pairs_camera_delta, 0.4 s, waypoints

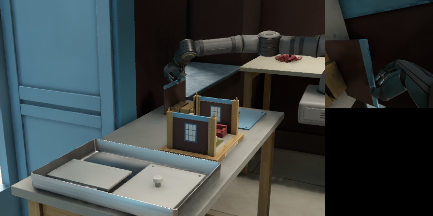R 54 -120 1835, 30 57 76, -89 -12 45, 18, tips 13 24 104, 18 55 105, 3 55 106. Base. Camera 538, 0 -96 -28

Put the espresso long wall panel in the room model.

position x=+0 y=+17 z=+5 rotation rx=+0.1 ry=-0.2 rz=+0.1 grip=-1 thumb thumb_x=+0 thumb_y=-1 thumb_z=+0 index index_x=+0 index_y=+0 index_z=+0 | base forward=+0 left=+0 turn_left=+0.0
